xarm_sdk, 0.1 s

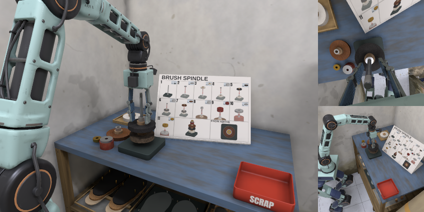R 461 210 144, 0 0 -100, 44 -90 0, 54. Base. Camera 22 -424 443, 61 72 -31, 76 -65 0
arm.set_servo_cartesian([461.3, 209.9, 143.9, 179.8, 0.0, 26.1])
arm.set_gripper_position(334)
base.move(0.0, 0.0, 0.0)

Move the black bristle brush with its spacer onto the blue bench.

arm.set_servo_cartesian([474.2, 216.9, 133.9, 179.9, -0.2, 26.1])
base.move(-0.1, -0.1, 0.0)
